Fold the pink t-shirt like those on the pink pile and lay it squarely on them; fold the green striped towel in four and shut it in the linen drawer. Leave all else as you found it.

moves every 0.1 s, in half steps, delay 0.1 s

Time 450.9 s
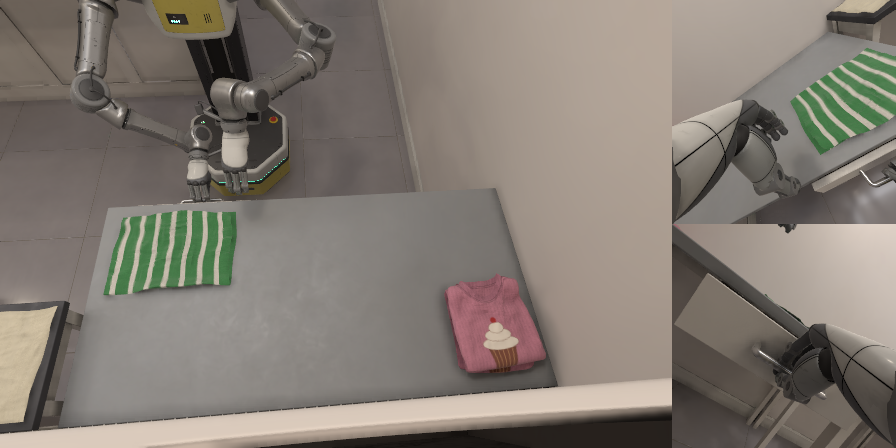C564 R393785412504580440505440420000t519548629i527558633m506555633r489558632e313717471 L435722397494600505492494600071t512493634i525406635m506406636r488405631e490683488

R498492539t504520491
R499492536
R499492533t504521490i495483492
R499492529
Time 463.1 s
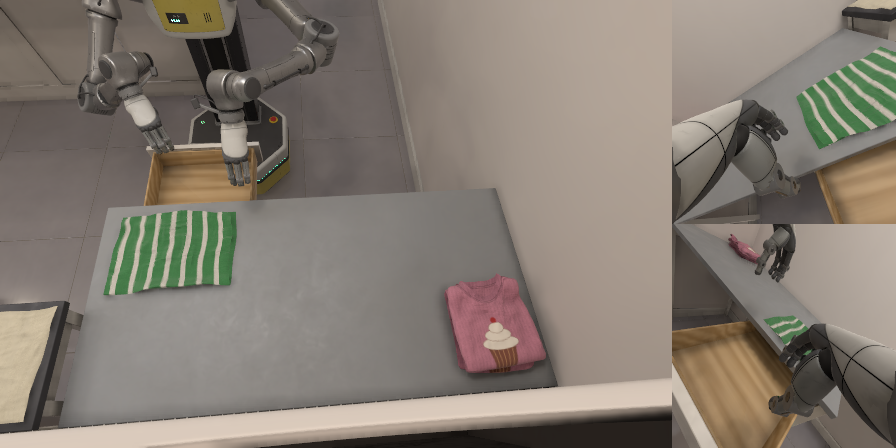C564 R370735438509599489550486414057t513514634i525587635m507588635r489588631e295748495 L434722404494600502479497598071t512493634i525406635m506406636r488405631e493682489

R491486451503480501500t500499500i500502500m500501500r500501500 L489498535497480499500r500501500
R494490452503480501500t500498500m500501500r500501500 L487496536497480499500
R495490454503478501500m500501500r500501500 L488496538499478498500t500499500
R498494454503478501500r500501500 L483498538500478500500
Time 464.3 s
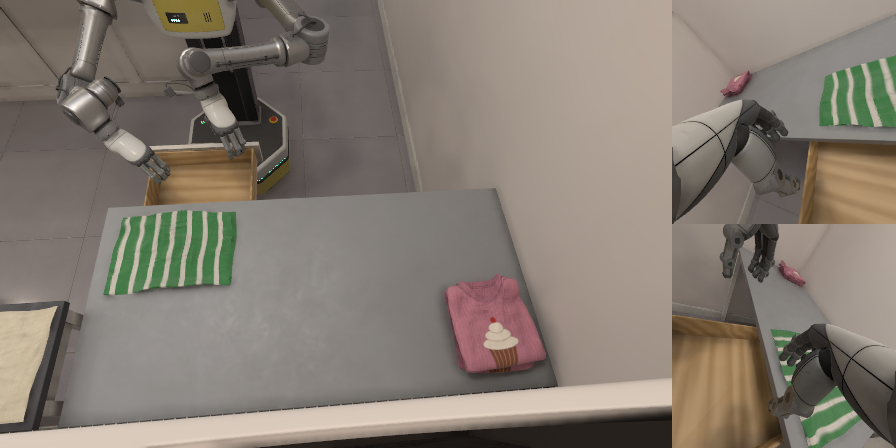C564 R370733409508600500584493446061t512512634i525590635m507590635r489590631e295728480 L422722426496600496434501575067t512491634i525408635m506408635r488407631e487677485

R509502464501478502500 L453510538499472498500i500501500m501500500e440478471
R509498464501478502500 L452508532502472499500m500501500e438480472
R511500468500480500500t500499500 L450508530502474499500r500501500e438478475
R513500471500480500500 L452510525500474500500e437478477
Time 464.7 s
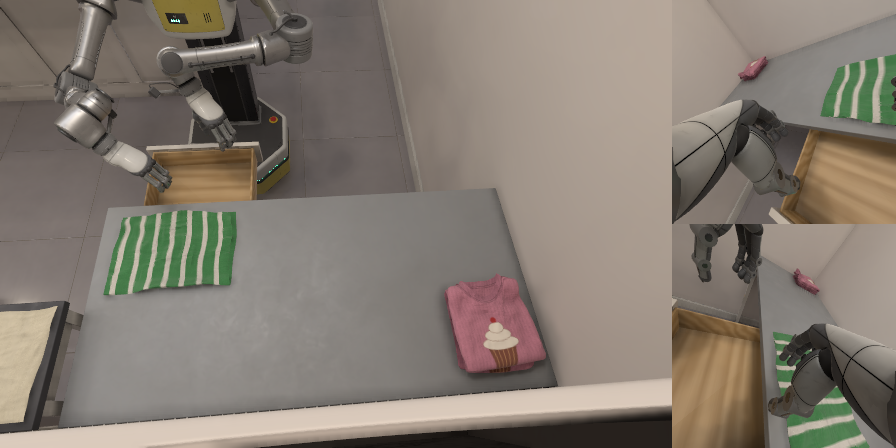C564 R372733401506600503592495460062t512512634i525590635m507590635r489591631e300720475 L413725432498600495421501561065t512490634i525409635m507408635r488408631e476672480

R514500473501480502500 L452512522500474500500e435484479
R514498473499482503500 L456510515502474499500e435482481
R514502477499484503500 L458512512502476499500e436486483
R514504480498484501500 L460512511500476500500e438488486
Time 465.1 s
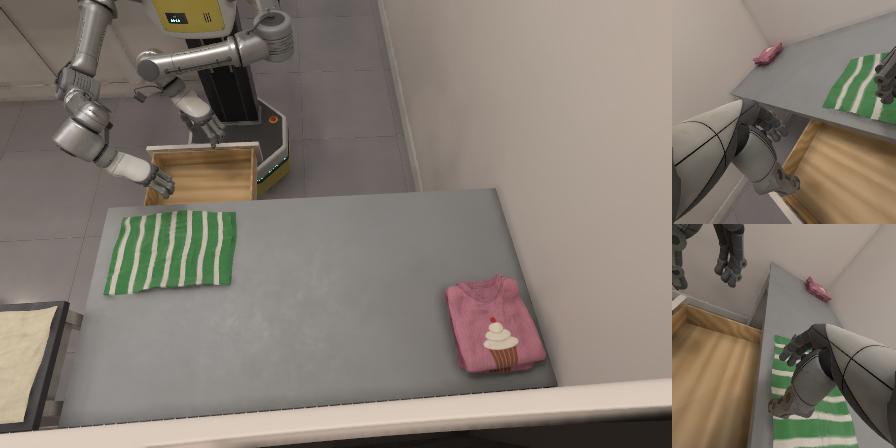C564 R375734395505600504596496473062t512511634i525590635m507590635r489591631e307713470 L403727436500600494411502545065t512490634i525409635m506409635r488408631e463668476

R515500482500484500500m500501500r500501500 L461514510500478500500t500499500e440484490
R514502484500486500500 L460514508500478500500e441488491
R512500486498488501500 L464514506500480500500e442490493
R512502488498488501500 L465514505500482500500e446490496
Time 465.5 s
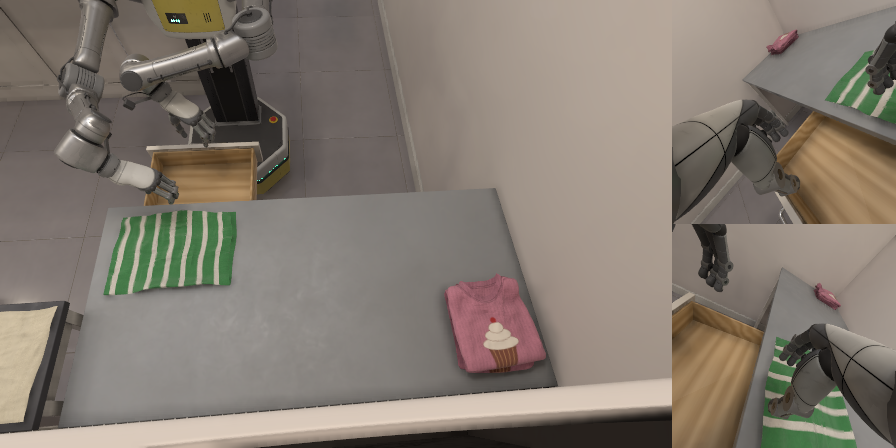C564 R378735391504600505599497483063t512511634i525590635m507591635r489591631e315706467 L395730437501600494405502530064t512489634i525409635m506409635r488408631e451664473

R511500491499490503500 L468514505500482500500e447490497
R507498496498494501500 L470512504500482500500e448488499
L472512503498484501500e453490500
L472510503498486501500e456494501
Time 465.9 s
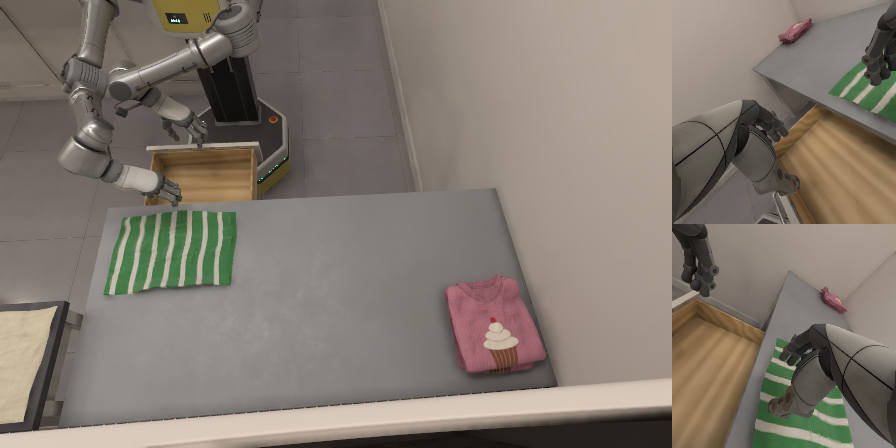C564 R379736389503600505599497489063t512511634i525590635m507591635r489591631e321700466 L389734438502600494402503517064t512489634i525409635m506409635r488408631e440662473

R500496504500500500500 L476508503500490500500e465502500
L488506503500494500500e478508499
Le493506500
hold
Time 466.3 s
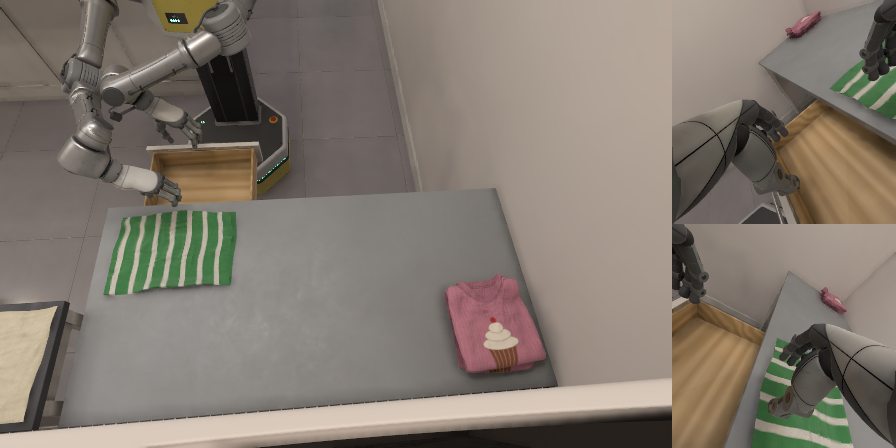C564 R379736389503600505599497489063t512511634i525590635m507591635r489591631e321700466 L385736438502600494401503511064t512489634i525409635m506409635r488408631e433661473

hold
hold
hold
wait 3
B502499501
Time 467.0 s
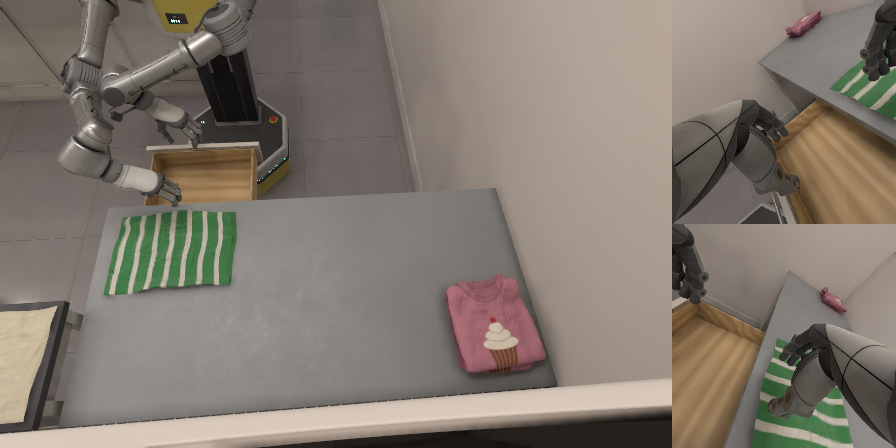C564 R379735389503600505599497489063t512511634i525590635m507591635r489591631e321700466 L385735438502600494401503511064t512489634i525409635m506409635r488408631e433661473

B507495503
R500498504 B516490507
B525485510
B533481514
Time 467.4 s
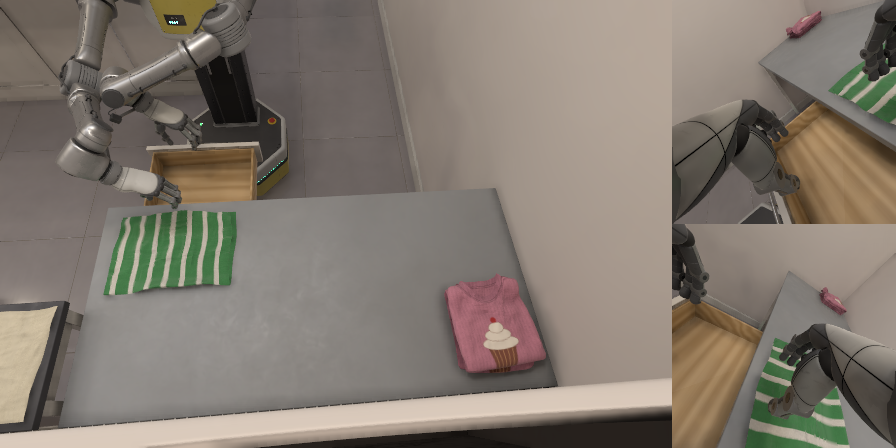C564 R380735385503600505600497491063t512511634i525590635m507591635r489591631e320700462 L385735434502600494401503510064t512489634i525409635m506409635r488408631e433661471

B539477516
B544473519
B548471520
B550470521
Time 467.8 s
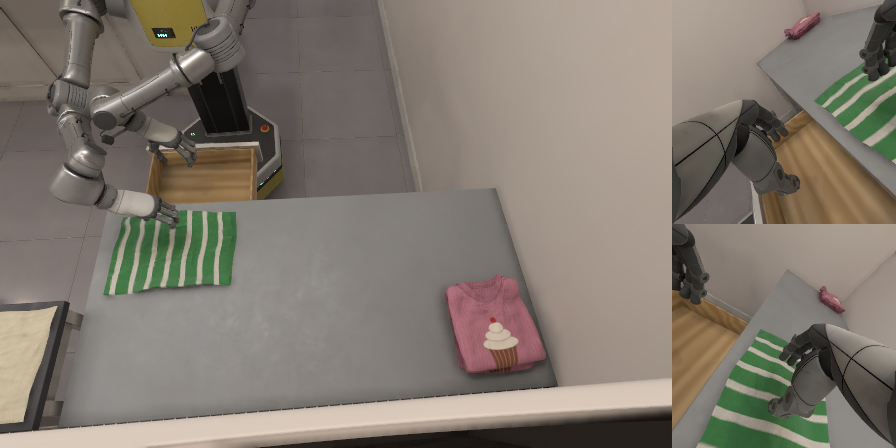C564 R381735368503600505600497495063t512511634i525590635m507591635r489591631e318700444 L383736417502600494400503505064t512489634i525409635m506409635r488408631e430661457

B550470521
B549471520
B546473519
B541476517
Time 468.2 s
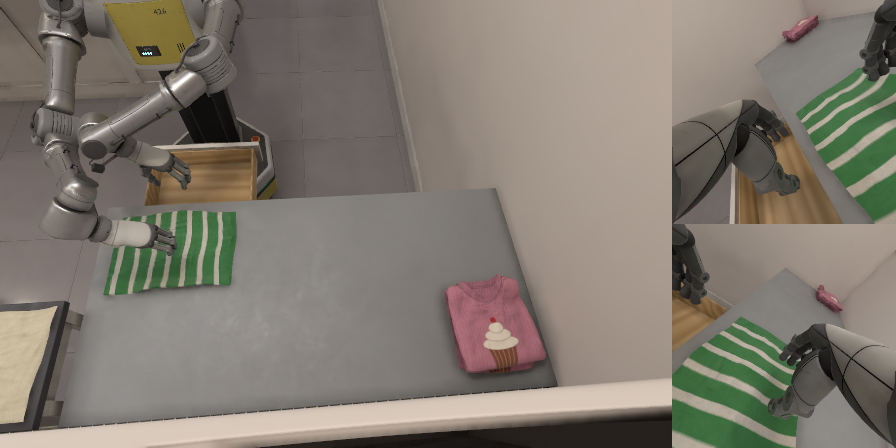C564 R383736347503600505600497501063t512511634i525590635m507591635r489591631e316701420 L383736396503600495400503499064t512489634i525409635m506409635r488408631e427661439

B536479515
B529483512
B520487509
B511493505
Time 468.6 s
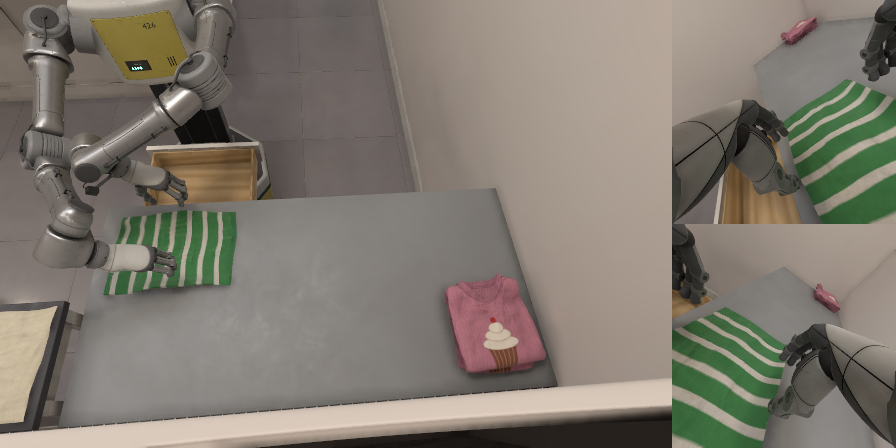C564 R385736333503600506600497505063t512511634i525590635m507591635r489591631e315701401 L383736382503600495400503495064t512489634i525409635m506409635r488408631e426661426

hold
hold
hold
hold
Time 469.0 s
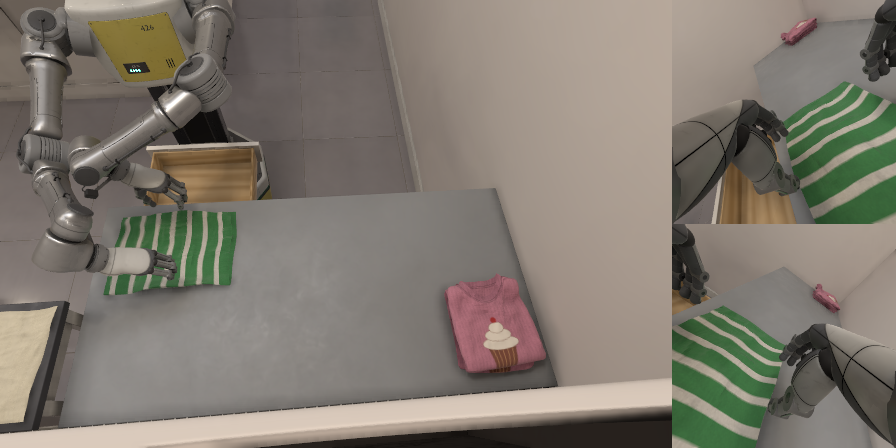C564 R386735332503600505600497506063t512511634i525590635m507591635r489591631e315701398 L384735381503600494400503495064t512489634i525409635m506409635r488408631e425661424

hold
hold
hold
hold
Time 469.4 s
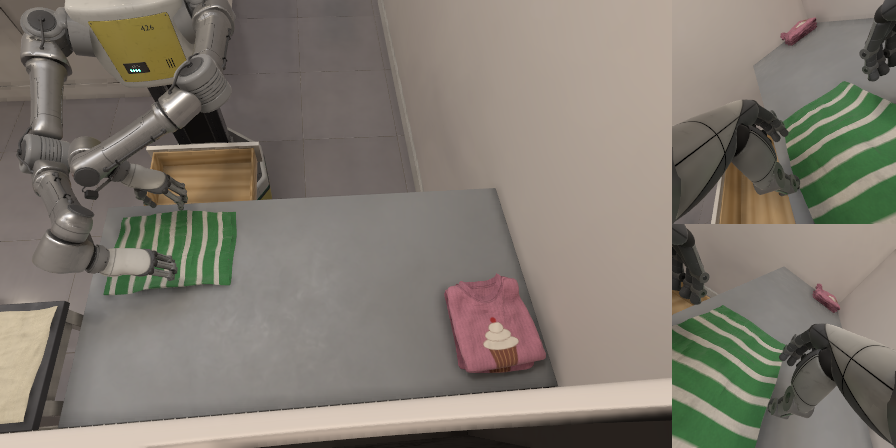C564 R386736332503600505600497506063t512511634i525590635m507591635r489591631e316701398 L383736381503600495400503495064t512489634i525409635m506409635r488408631e425661424

hold
hold
R500502504 L501502502
R499506505 L500508504e493498500
R499512505 L500514504e490498499
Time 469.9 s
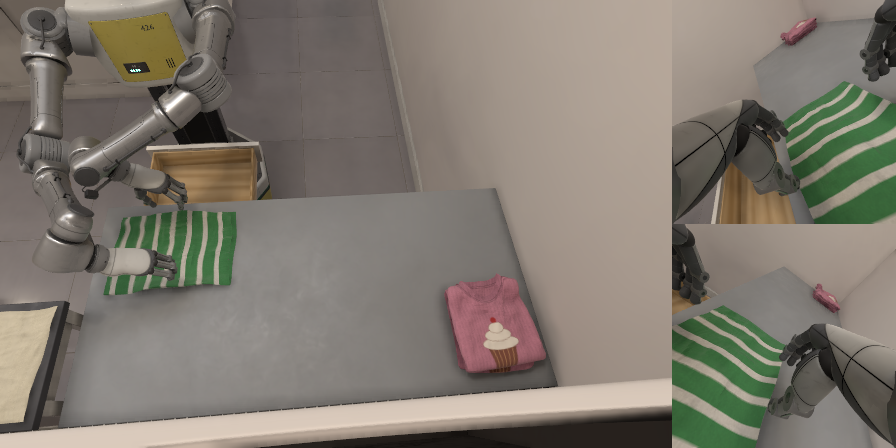C564 R386736332503600505600497506063t512511634i525590635m507591635r489591631e316701398 L383736381503600495400503495064t512489634i525409635m506409635r488408631e425661424

R499518505 L499516505e487498498
R500524507 L499522505e490502499
R498528508 L500526504e487502498
R497530507500502500500 L500530504e487506498
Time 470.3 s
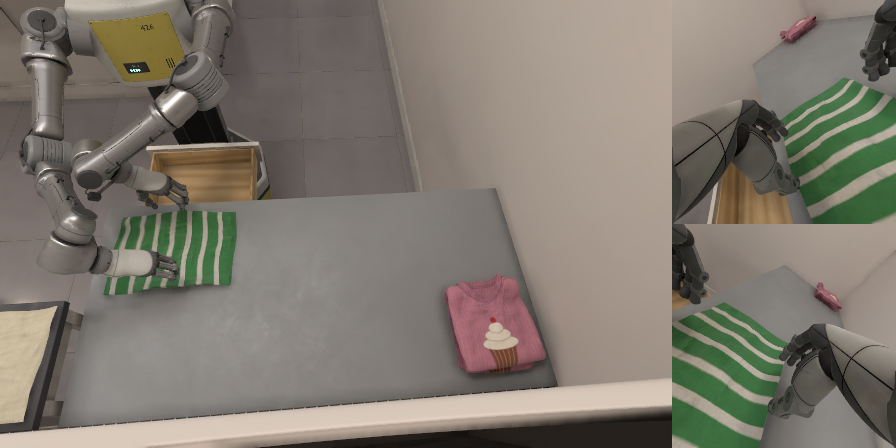C564 R386739332503600505600497506063t512511634i525590635m507591635r489591631e315703398 L383739381503600494400503495064t512489634i525409635m506409635r488408631e423660424

R497530507 L500532504e491516496
R497534507 L499534505e492524495
R499536505 L500534504e494528494
R500536504 L500534504e495526496
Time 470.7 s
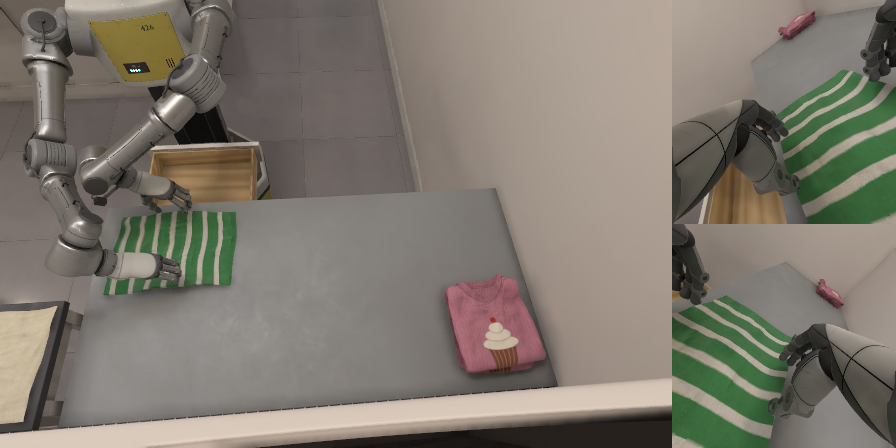C564 R385746333503600506600497505063t512511634i525590635m507591635r489591631e314708399 L383746382503600495400503495064t512489634i525409635m506409635r488408631e421662423

R501532506 L500534504e495528496
R501530506 L500532504e492528495
R500528504 L501528502e493522497
R500524504 L501524502
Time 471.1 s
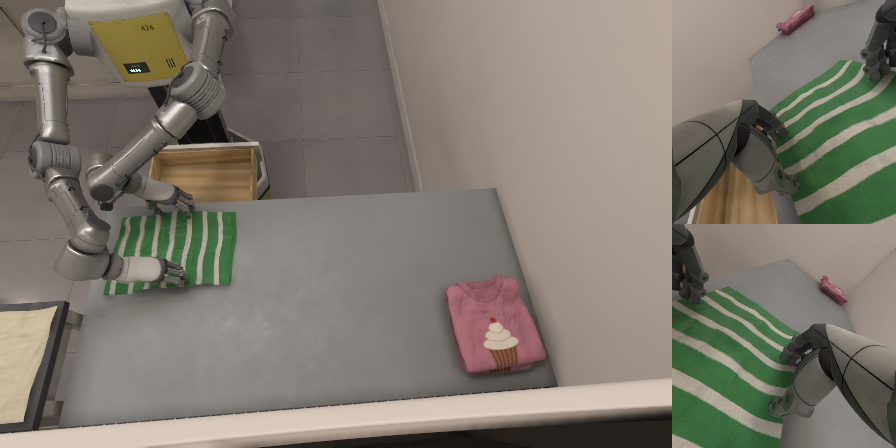C564 R385754333503600506600497505063t512511634i525590635m507591635r489591631e314711400 L383754382503600495400503495064t512489634i525409635m506409635r488408631e421667422

R500520504 L501520502
R499514503 L501516502
R499510503 L501510502
L502508503
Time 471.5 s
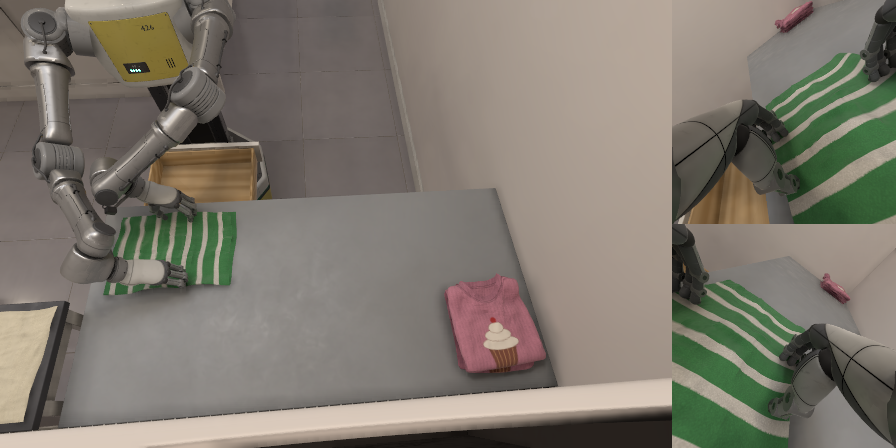C564 R385758333503600506600497505063t512511634i525590635m507591635r489591631e315712401 L383758382503600495400503494064t512489634i525409635m506409635r488408631e420669422

Lm500501500
L501506502502502499500
Rt500501500i500499500m499498500r500498500 Lt500498500i500502500m500502500r500502500
Rt500504500i499498500m499499500r500495500 Lt500496500m500501500r500504500
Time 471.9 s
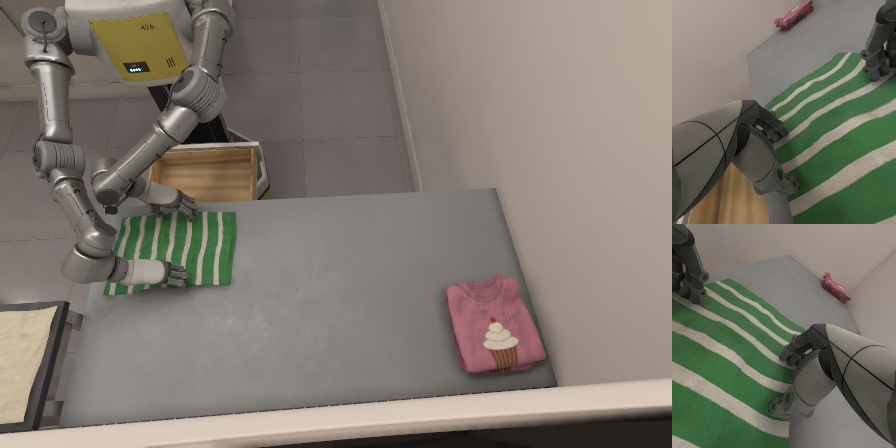C564 R385758333502600505600498505063t512511634i525590635m507591635r489591631e316712401 L383758382502600495400502495064t512489634i525409635m506409635r488408631e420669422

Rt500508500i499495500m500498500r500494500 Lt501490500i500506500m500503500r500506500
Rt501512500i499493500m500497500r500495500 Lt501483499i499508500m500504500
Rt501514499i500493500m500496500r500497500 Lt501481498i499509499m500506499r500504500
Rt501516498i500493499m500494499r500496500 Lt501484498i499508499m500507499r500504500
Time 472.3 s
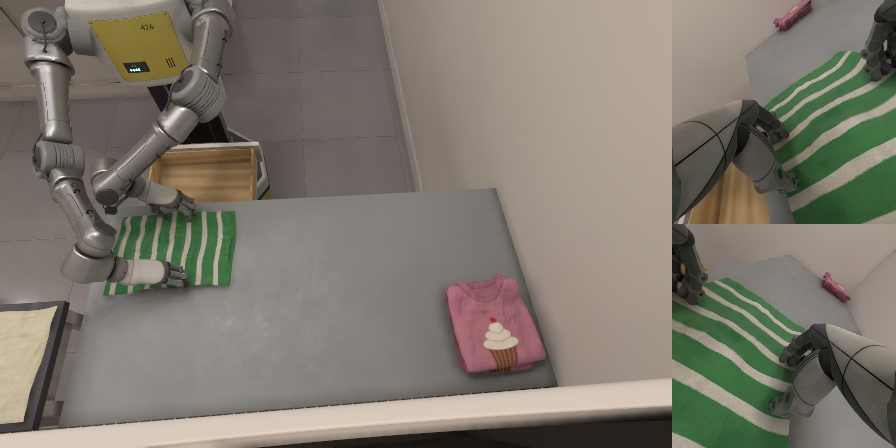C564 R385758333502600505600498505056t513515634i524585635m506589635r489586631e316712401 L383758382502600495400502495054t513483634i525415635m506411635r489414631e420669422

R500506504t500511498i500494499m500494499r500495500 Lt500493499m500506500r500506500
R500506504t500504500i500497500m500495500r500494500 Lt499499501m500505501r500506500
Rt499500501m500496501r500495500 Lt499503501i501501501r500506500
Rt499498501 Lt499503501i501500501
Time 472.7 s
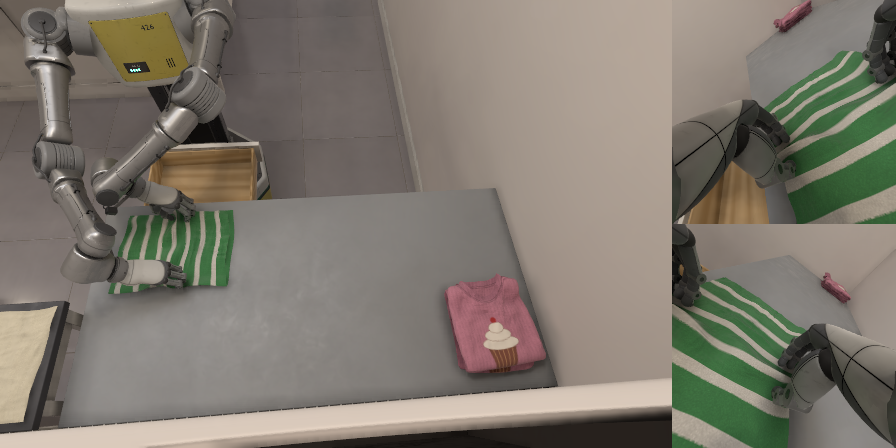C564 R385758333502600505600497505036t515528632i524578634m506583634r489580631e316712401 L383758382503600495400503495033t515470632i524423634m506418634r489420631e420669422

Rt499497501i500501500m500499500r499500500 Lt499505501i501499500r500501500
Rt499494501i500503500m500501500r500504500 Lt498508501i500496500m500499500r500496500
Rt499492501i500504500r500506500 Lt498510502i500495501m500498501r500493500
Rt499491501 Lt498511502i500496501
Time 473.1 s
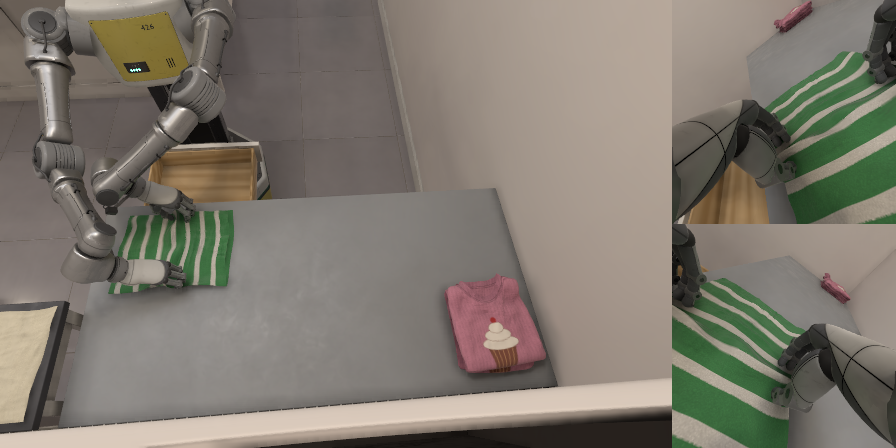C564 R385758333502600505600497505037t515527633i524579635m506581635r488578631e316712401 L383758382503600495400503495035t515471633i525421635m506419635r489422631e420669422

Rt498490501m500502501 Lt498511501i500498500m500498501
Rt498490501 Lt498511501m500498501
Rt498491501 Lt498510501
Rt499496500i500499500m500499500r500498500 Lt499504501i500502500m500501500r500502500
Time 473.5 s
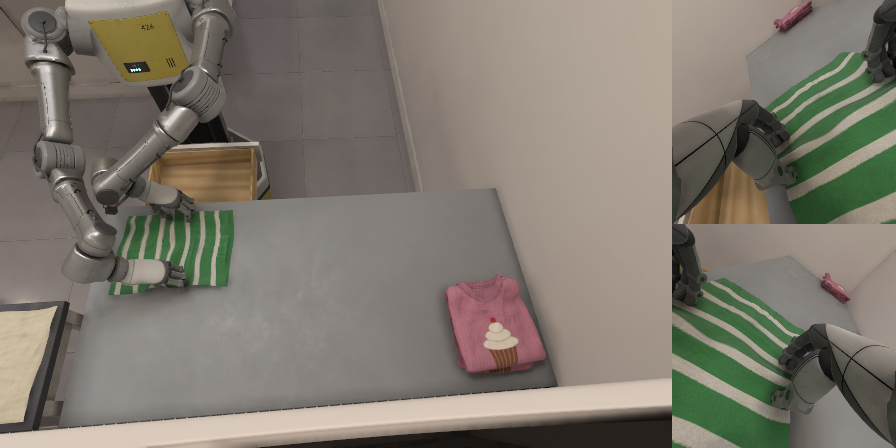C564 R386758333502600505600497505044t514522634i524582635m506582635r489583631e316712401 L383758382503600495400502495044t514478634i525417635m506418635r489417631e420669422

Rt500503500r500495500 Lt500496500r500505500
Rt500508499i500497500m500498499r500494500 Lt501491499i500504500m500503500r500506500
Rt501513498i500495499m500496499r500496500 Lt501487498i500505499m500504499
Rt501515497i500493499m500496499 Lt501486498i500506499m500504499r500503500
